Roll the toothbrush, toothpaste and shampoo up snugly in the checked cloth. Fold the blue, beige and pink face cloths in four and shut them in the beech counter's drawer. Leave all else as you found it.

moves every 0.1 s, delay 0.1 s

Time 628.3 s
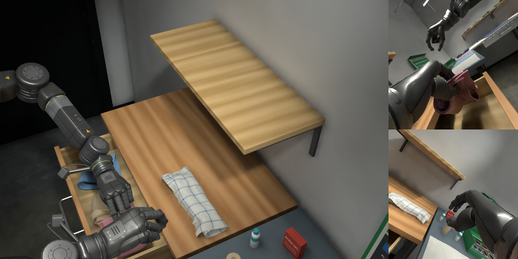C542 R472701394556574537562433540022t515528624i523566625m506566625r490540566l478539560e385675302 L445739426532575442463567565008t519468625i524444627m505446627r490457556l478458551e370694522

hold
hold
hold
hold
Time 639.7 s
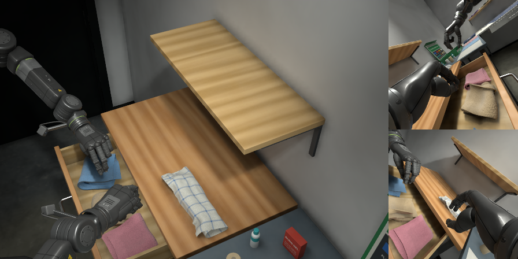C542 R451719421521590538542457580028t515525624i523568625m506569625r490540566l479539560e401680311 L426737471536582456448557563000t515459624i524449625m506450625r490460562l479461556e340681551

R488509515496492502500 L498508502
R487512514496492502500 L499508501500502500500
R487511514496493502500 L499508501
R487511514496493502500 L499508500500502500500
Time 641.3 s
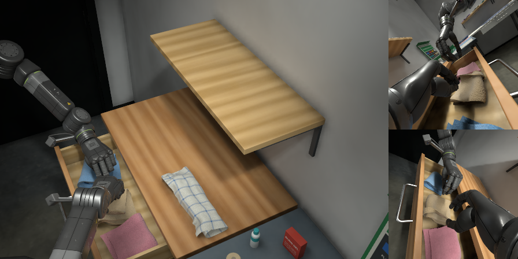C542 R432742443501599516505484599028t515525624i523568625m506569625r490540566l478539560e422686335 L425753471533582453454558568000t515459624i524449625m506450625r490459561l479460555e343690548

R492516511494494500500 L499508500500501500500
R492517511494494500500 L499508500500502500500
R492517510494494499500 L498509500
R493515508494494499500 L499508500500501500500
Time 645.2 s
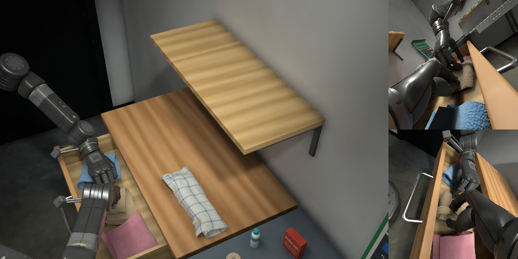C542 R427762450499600500489500599027t515526624i523568625m506568625r490540566l479539560e429693352 L425766471531582451456558569000t515456623i524453625m505451625r490457556l478459551e345699544

Rt500504500i500495500m500496500
Rt500504500i500495500m500496500
Ri500495500m500496500
Rt500504500i500495500m500496500
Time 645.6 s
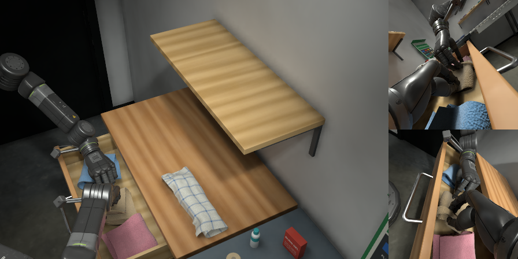C542 R427762450499600500489500599016t515532624i523562625m506562625r490540566l478539560e429693352 L425766471531582451456558569000t515456623i524453625m505451625r490457556l478459551e345699544

Rt500504500i500495500m500496500
Rt500504500i500495500m500496500
Rt500504500i500495500m500495500
Rt500504500i500495500m500495500
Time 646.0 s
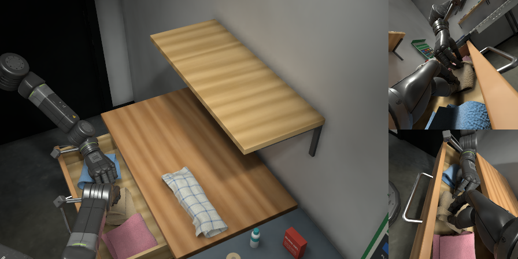C542 R427762450499600500489500599006t515536624i523556626m506558625r490540566l478539560e429693352 L425766471531582451456558569000t515456623i524453625m505451625r490457556l478459551e345699544

Rt500504500i500494500m500495500
Rt500505500i500494499m500495500
Rt500506500i500493499m500494500
Rt500503499m500493499
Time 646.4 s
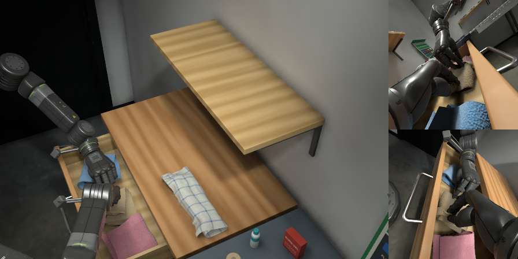C542 R427762450499600500489500599001t515537626i524552626m507554626r490540566l479539560e429693352 L425766471531582451456558569000t515456623i524453625m505451625r490457556l478459551e345699544

Rt500507498i499496499m499496498
Rt501518494i497493497m499492495r500500498l500501498
Rt502526491i496490496m498489493r500500497l501500497
Rt502529489i495487495m499487493l501500497
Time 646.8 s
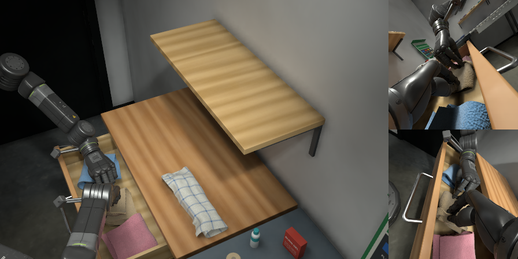C542 R427762450499600500489500599000t515537626i525551626m507553626r490540565l478539559e429693352 L425766471531582451456558569000t515456623i524453625m505451625r490457556l478459551e345699544

R499499499r500500497l501501497
Rr500500497l501501497
hold
R499499499r500500497l500500498
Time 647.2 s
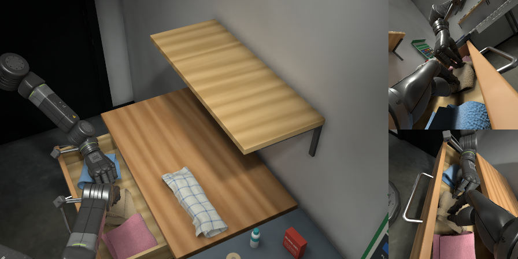C542 R427762450499600500489500599000t515538626i522550626m509552626r490540561l479540555e429693352 L425766471531582451456558569000t515456623i524453625m506451625r490457556l478459551e345699544

R500499498501500499500l500500498
Rr500501497l500500498
Rl500501498
Rr500501498
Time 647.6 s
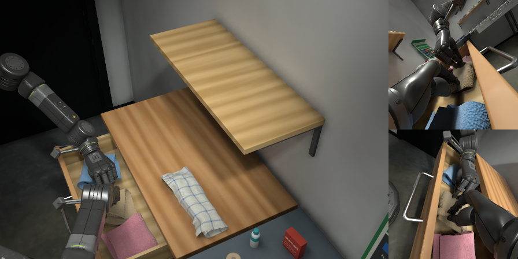C542 R427761450500600501489499599000t515538626i522550626m509552626r490541558l479540553e429693351 L425766471531582451456558569000t515456623i524453625m506451625r490457556l478459551e345699544

Rr500501498l500501499
R499499499l500501499
Rr500501499 Lm500508496
Rr499502499
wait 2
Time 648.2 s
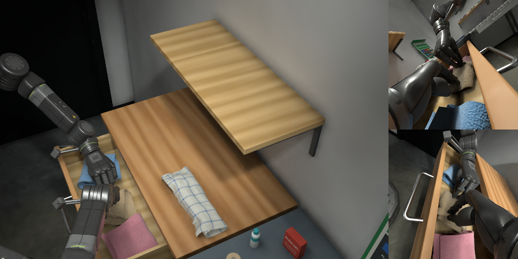C542 R427761450500600501489499599000t515538626i522550626m509552626r490542556l478542551e429693351 L425766471531582451456558569000t515456623i524453625m507451625r490457556l478459551e345699544

hold
R500499499501500500500
R500498499502500500500 L499500500
R500497498504500501500 L499501500
R499497497506500501500 L499502500
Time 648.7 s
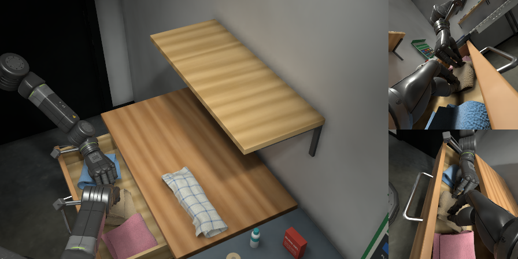C542 R427761450500600503489497599000t515538626i522550626m509552626r489543556l478542551e428693350 L425767471531582451456558569000t515456623i524453625m507451625r490457556l478459551e345700544

R499497496506500501500
R500497496506500501500
R500496497507500501500
R500496497507500501500
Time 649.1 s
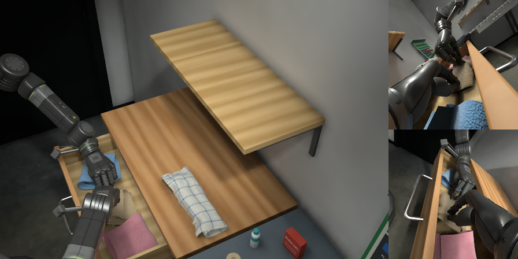C542 R427760449498599512489488599000t515538626i522550626m509552626r489543556l478542551e426694346 L425767471531582451456558569000t515456623i525453625m507451625r490457556l478459551e345700544

R500497497506500501500
R501496496506500500500
R501496496506500500500
R500496497506500501500
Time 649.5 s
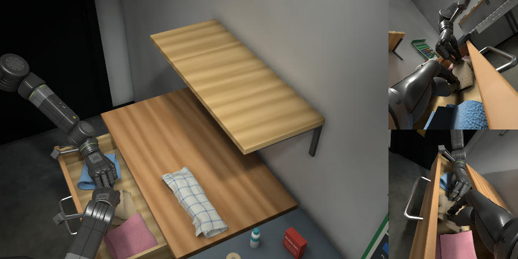C542 R427759448498598521489478597000t515538626i522550626m509553627r489543556l478542551e424695341 L425767471531582451456558569000t515456623i525452625m507451625r490457556l478459551e345700544

R501496497507500501500
R501497496507500501500
R501496497506500501500
R500496497506500501500
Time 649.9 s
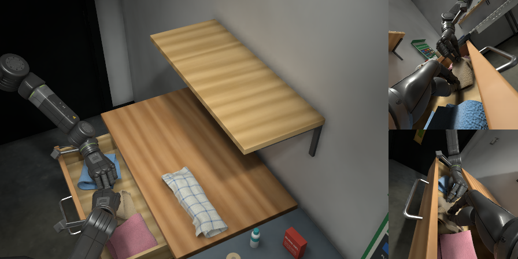C542 R428758447496595531489469594000t515538626i522550626m509552627r489543556l478542551e421697337 L425767471531582451456558569000t515456623i525452625m507451625r490457556l478459551e345700544

R500496498507500500500
R501497498507500500500
R501497498506500501500
R501497498506500501500
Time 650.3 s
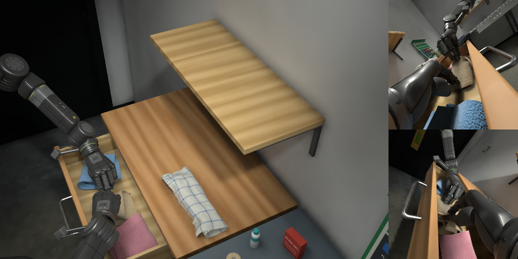C542 R429757446495592540489460591000t515538626i522550626m509553627r489543556l478542551e418701334 L425767471531582451456558569000t515456623i525452625m507451625r490457556l478459551e345700544

R502496498506500501500
R502497498506500501500
R501497499505500500500
R500498499503500500500
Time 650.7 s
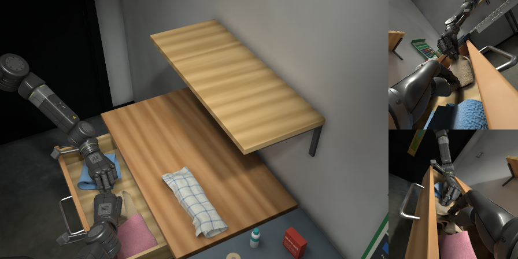C542 R430756446494588548490452587000t515538626i522550626m509553627r489543556l478542551e415705332 L425767471531582451456558569000t515456623i525452625m507451625r490457556l478459551e345700544

R500498500
R500499500501501500500
hold
R499499500500500500500
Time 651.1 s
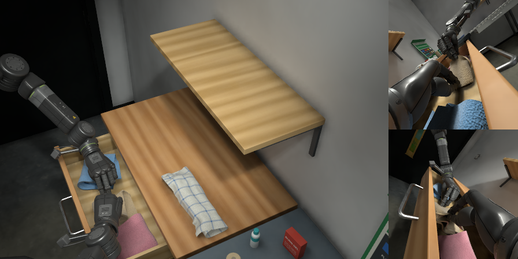C542 R430756446494587550491450586000t515538626i522550626m509553627r489543556l478542551e413707331 L425767471531582451456558569000t515456623i525452625m507451625r490457556l478459551e345700544

R499498500
hold
hold
L499498500
R499499500 L499496501
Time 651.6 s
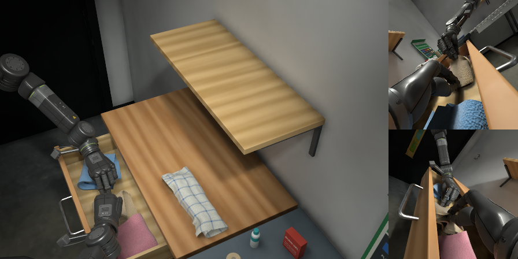C542 R430755446494587550491450586000t515538626i522550626m509553627r489543556l478542551e413707331 L425767471531582451456558569000t515456623i525452625m507451625r490457556l478459551e345700544

L499492502
L498489502
R499498500 L497486502
L497484504501500500500
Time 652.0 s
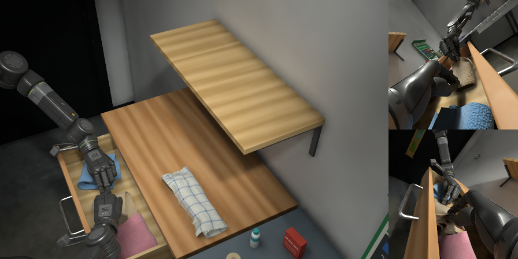C542 R430755446494587550491450586000t515538626i522550626m509552627r489543556l478542551e413707331 L424764472531582452456558569000t515456623i525452625m507451625r490457556l478459551e345698545

R499498501 L497483505
R499497501e503496501 L497484505500499501500
R499497501 L496484505
R499497501 L496484506t501487495i497505498m499506496
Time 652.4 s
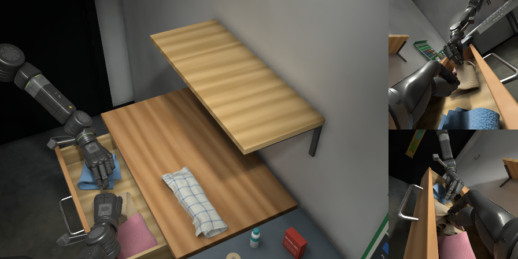C542 R430755446494587550491450586000t515538626i522550626m509552627r489543556l478542551e414706331 L423757474531582452455557569000t515456623i525452625m507451625r490457556l478459551e343693548

R499496501 L496484507500499500500
R499494501 L496484507t501490496i498504498m499505497r500499499l500499499
R499492502 L495484509499498499500t501499499i499500499m499501499r500499498
R499489503501501500500 L494485509499498499500t501500499m499500500r500500501l501500501
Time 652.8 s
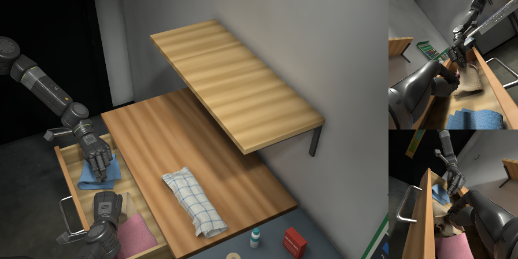C542 R430753447494587550491450586000t515538626i522550626m509552627r489543556l478542551e414705331 L422751477531582453454557568000t515456623i524451625m507450625r490457556l478458551e340688550

R499485503 L494485511499497499500i499500500m499500500r500501503l501501502
R500483503501502499500 L494484512499497499500i500501500r500502504l501502503
R500481504 L493484512499497499500r500501503
R499480505501502500500 L493484513499496499500l500501502
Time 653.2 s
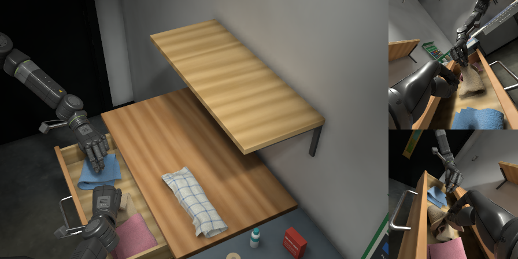C542 R430747448496586551492449586000t515538626i522550626m509552627r489543556l478542551e415702331 L420745482535581453452559565000t515457623i524450625m506449625r490458559l478459553e334685553

R499479504501502501500 L493484513498495499500r500500501
R499479504501502500500 L492484514498495499500
R500479504501502500500 L492484514499496499500
R499479504501502500500e505485501 L493485514499496498500
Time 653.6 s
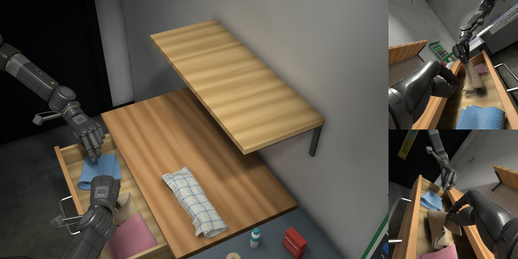C542 R430739450497585552495448585000t515538626i522550626m509552627r489543556l478542551e417698331 L417738488539579454449561561000t515457623i524450625m506449625r490458560l478460554e326682556

R499480504501502500500 L493486515498495498500m500501500
R499480504502502500500 L492486515498495498500
R499480504502503500500 L491487515498495499500
R500479504502503500500 L492488514499495499500
